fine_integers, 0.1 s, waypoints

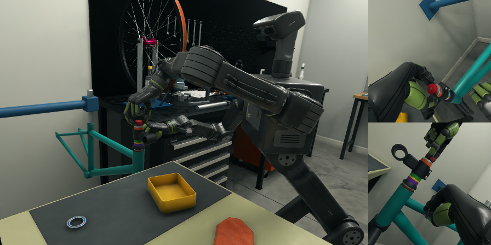R 525 -94 18, 62 36 -69, 61 33 72, 0, tips 14 42 123, 21 51 126, 4 50 125, -12 51 122, -28 53 109. L 526 -5 145, 1 0 -100, -93 -37 -1, 33, tips 15 -23 124, 24 -71 125, 6 -70 125, -10 -41 65, -21 -39 59. Base. Camera 414 896 414, -6 -96 -28, -100 4 6
52547,-9354,1768,13137,22226,9526,0,1439,4195,12292,2134,5136,12570,430,4974,12493,-1227,5106,12181,-2782,5276,10939,52601,-452,14519,-25869,17641,-110,3260,1467,-2284,12387,2404,-7066,12548,643,-7022,12538,-1011,-4098,6539,-2131,-3937,5939,0,0,0

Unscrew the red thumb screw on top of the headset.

52606,-9338,1761,13224,22267,9424,0,1527,4366,12290,2087,4853,12471,435,4935,12472,-1227,5125,12180,-2758,5352,10938,52636,-452,14478,-18449,25399,-18,3319,1461,-2255,12385,2410,-7066,12543,645,-7015,12541,-1011,-3997,6623,-2092,-3946,5965,18,4,0
